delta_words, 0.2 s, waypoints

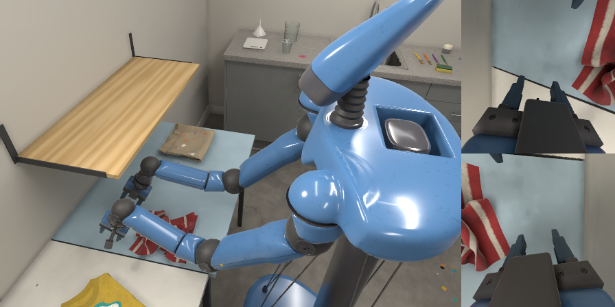R -390 999 911, -49 87 -5, -86 -48 18, 55. L -420 1001 764, -43 87 26, 86 48 -19, 55. Base. Camera 1851, 2 62 78, 100 -2 0

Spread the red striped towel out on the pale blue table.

R right 18 down 8 tipright 6 close 7 L right 18 down 7 near 3 tipnear 3 ccw 1 tipright 6 close 5
